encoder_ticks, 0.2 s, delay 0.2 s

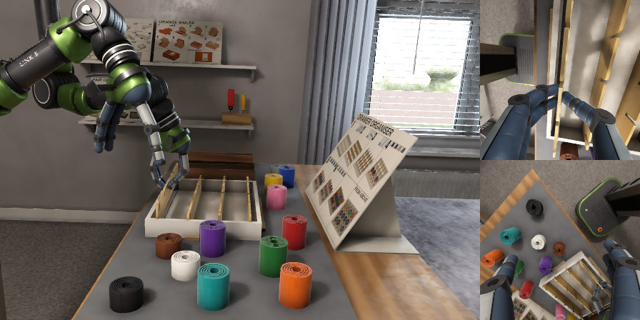R joints -3 -10 134 -24 -91 -149, 416 -247 243, 0 0 -100, -82 58 0, 126, tips 0 -75 146, 12 74 147, -12 74 147. L joints -31 -3 103 -18 -72 -148, 435 38 94, -12 2 -99, 99 0 -12, 0, tips 0 9 145, 12 -8 146, -12 -7 147. Torso joints 738. Base. Camera 607 -985 415, 1 97 -24, 100 0 4
2012,1937,3577,1780,1013,350,126,0,-75,146,12,74,147,-12,74,147,1693,2014,3217,1839,1233,362,0,0,9,145,12,-8,146,-12,-7,147,738,0,0,2048

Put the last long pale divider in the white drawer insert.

2012,1937,3577,1780,1013,350,126,0,-75,146,12,74,147,-12,74,147,1700,2014,3209,1849,1242,360,0,0,-10,135,12,11,136,-12,10,138,738,0,0,2048
